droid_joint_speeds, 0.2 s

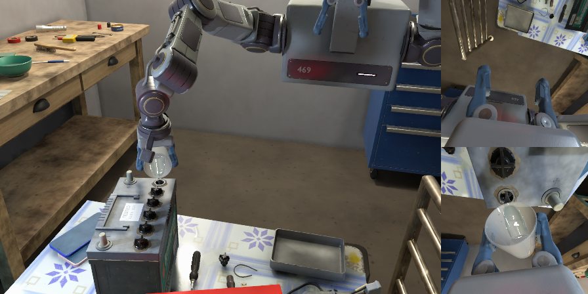R joints 118 30 29 67 71 -41 90, 421 -383 235, -20 -9 -97, 43 -90 0, 61. L joints 157 -12 31 64 -74 -92 107, 311 -22 526, 0 0 -100, 0 -100 0, 72. Torso joints 497. Base. Camera 1138 -69 699, -85 -20 -48, -23 97 1

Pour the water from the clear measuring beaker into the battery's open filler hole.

[0.01, -0.19, -0.27, -0.07, -0.12, -0.24, 0.05, 0.31, -0.01, 0.01, 0.02, -0.01, 0.02, -0.02, 0.00, 0.00, -0.002, 0.000, 0.000, 0.00]
